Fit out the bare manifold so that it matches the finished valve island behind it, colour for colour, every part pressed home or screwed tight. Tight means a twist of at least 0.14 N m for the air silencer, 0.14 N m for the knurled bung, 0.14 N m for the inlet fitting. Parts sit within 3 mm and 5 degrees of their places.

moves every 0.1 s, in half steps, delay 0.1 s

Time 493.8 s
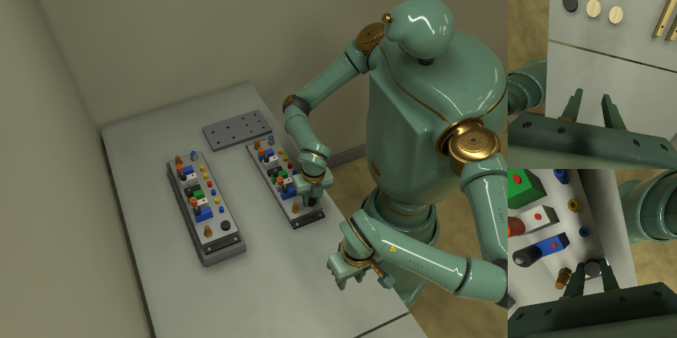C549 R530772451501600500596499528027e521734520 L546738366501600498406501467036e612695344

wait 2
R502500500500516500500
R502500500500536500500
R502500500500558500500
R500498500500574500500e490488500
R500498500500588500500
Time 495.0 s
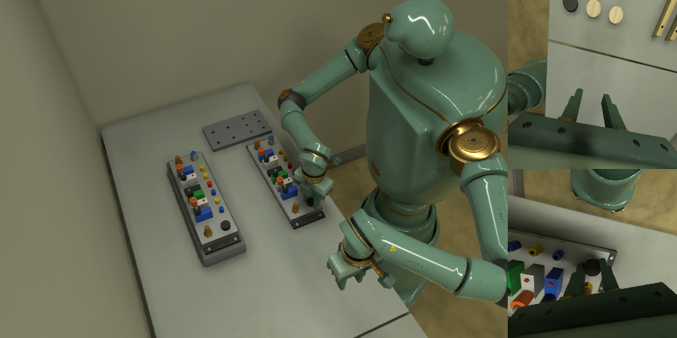C549 R531772450501600499562499421027e516726520 L547738366501600498406501467036e612695344

R500498502500602500500
R500498502500602500500
R500498502500602500500e492482500
R500498502500602500500
R500498502500602500500
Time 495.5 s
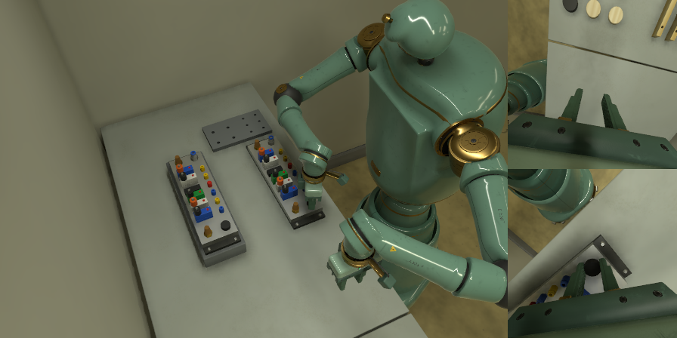C549 R531772449500600499484499401027e514722520 L547738366501600498406501467036e612695344

R500500502500602500500
R500500502500602500500e492484502
R500500504500602500500
R500500504500604500500
R500498504500602500500
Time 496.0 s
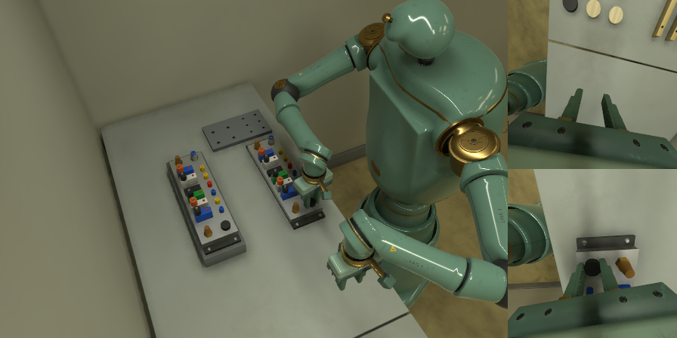C549 R530772449499600499412499453027e512717520 L546738366501600498406501467036e612695344

R500498504500602500500e494486502
R500500504500602500500
R500500504500602500500
R502500502500602500500
R502500502500602500500
